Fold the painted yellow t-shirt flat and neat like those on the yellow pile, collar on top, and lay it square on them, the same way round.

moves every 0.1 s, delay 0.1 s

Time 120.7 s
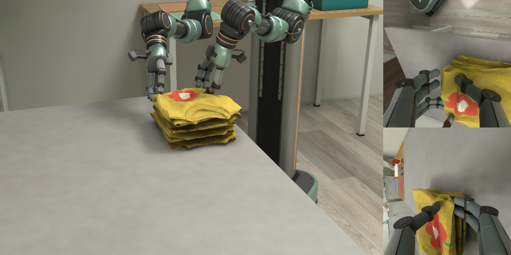C523 R476627609504568427469571564023t500480645i512519646m488520646e506603724 L509627620463592513528525407026t500522645i512479646m488479646e575594676

R500498503t500498501i500502501m500501501 L500498503
R500498503m500501500 L500498504
R500498503 L500498504
R500498503i500501500 L500499503
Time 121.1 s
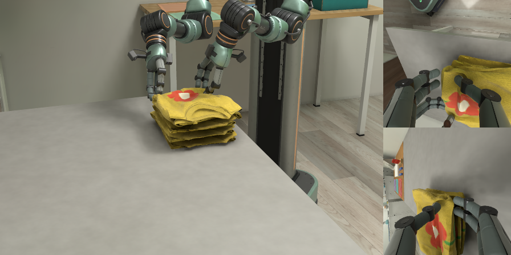C523 R476626610504568427469570564024t500479646i512520647m488520647e506603724 L509626621462592514528525407026t500522645i512479646m488479647e574594677

R500497503 L500499503
L500499503
R500498502 L500498504
R500498503 L500498504
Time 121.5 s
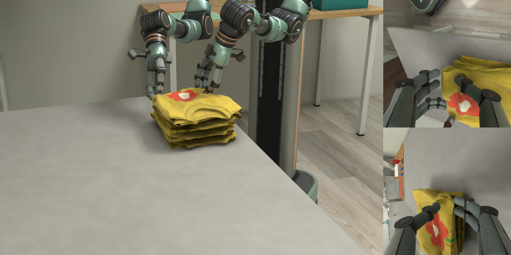C523 R476626611504568427469571564025t500478646i512521647m488521646e506604725 L509626622462592514528525407026t500522645i512479646m488479647e574594677

R500498503
L500499502
hold
hold
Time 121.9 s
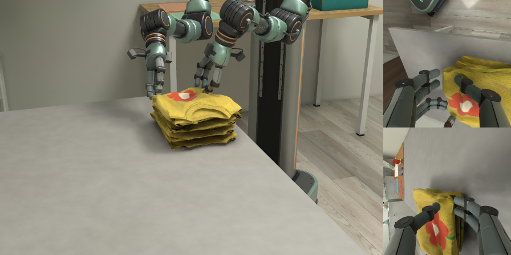C523 R476626612504568427469571564025t500478646i512521647m488521646e506604725 L509626623462592514528525407026t500522645i512479646m488479647e574594678

R501498501 L501498501
R500495503 L501495501501500501500
R499493506 L500491501502501501500
R499493507 L500490501503501501500
R499493506 L501490502503500501500
